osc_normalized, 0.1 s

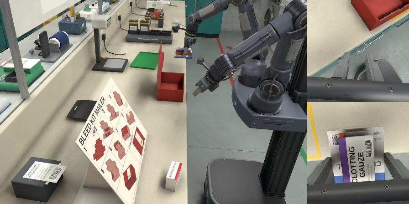R 462 -324 116, 21 0 -98, 0 -100 0, 98. L 396 235 138, 39 -45 -81, -61 -78 14, 29. Base. Camera 494 1404 744, 8 -86 -50, -99 -11 3

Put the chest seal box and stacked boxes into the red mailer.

[0.002, 0.055, 0.000, 0.000, 0.000, 0.000, -0.75, 0.000, 0.000, 0.000, 0.000, 0.000, 0.000, 0.48, 0.000, 0.000, 0.000]
